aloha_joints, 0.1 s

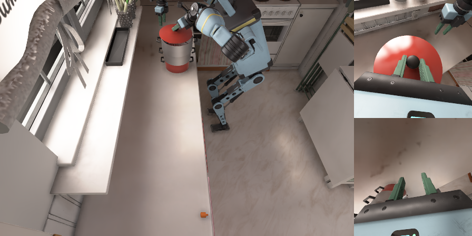R joints 151 32 -105 87 -65 93 -98, 541 -173 193, 1 1 -100, -48 -88 -1, 44. L joints -9 132 75 122 105 -53 -145, 466 95 303, 53 -50 -69, -69 -72 -1, 33. Torso joints 358. Base. Camera 574 1244 971, -6 -58 -81, -100 10 0
[-0.164, 2.303, 1.316, 2.132, 1.837, -0.926, -2.538, 0.30, 2.633, 0.554, -1.828, 1.527, -1.127, 1.617, -1.715, 0.40, 0.358, 0.000, 0.000, 0.000]

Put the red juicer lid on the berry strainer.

[-0.179, 2.334, 1.322, 2.131, 1.843, -0.898, -2.551, 0.21, 2.634, 0.555, -1.828, 1.529, -1.127, 1.616, -1.714, 0.40, 0.358, 0.000, 0.000, 0.000]
